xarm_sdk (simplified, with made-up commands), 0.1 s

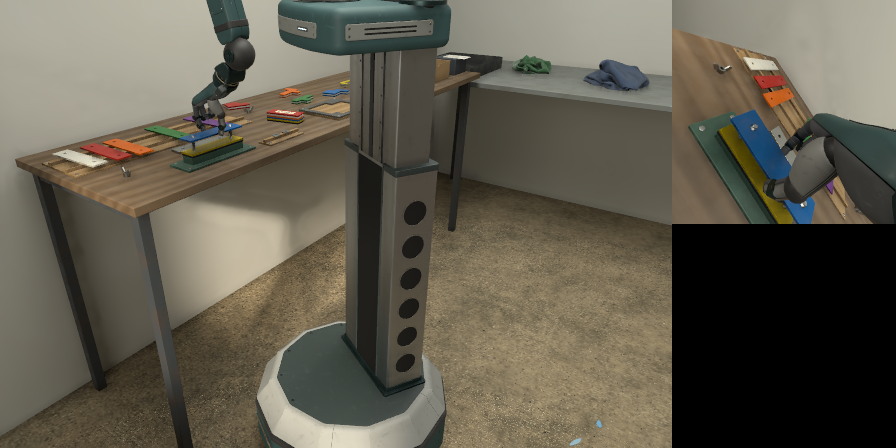R 265 -318 929, -8 -12 -99, 66 -75 3, 27, tips 14 18 124, 15 74 125, 6 45 63. Base. Camera 521 1060 1325, -37 -81 -45, -91 41 -1
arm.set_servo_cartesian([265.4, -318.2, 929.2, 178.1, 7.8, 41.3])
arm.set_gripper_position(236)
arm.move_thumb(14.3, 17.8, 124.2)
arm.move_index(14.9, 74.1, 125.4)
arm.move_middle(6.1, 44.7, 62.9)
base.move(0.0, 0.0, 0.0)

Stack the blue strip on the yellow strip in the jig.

arm.set_servo_cartesian([265.4, -318.3, 911.4, 178.0, 7.8, 41.3])
arm.set_gripper_position(104)
arm.move_thumb(15.3, 29.2, 122.7)
arm.move_index(16.0, 62.9, 123.3)
arm.move_middle(6.1, 44.3, 63.5)
base.move(-0.2, 0.0, 0.0)
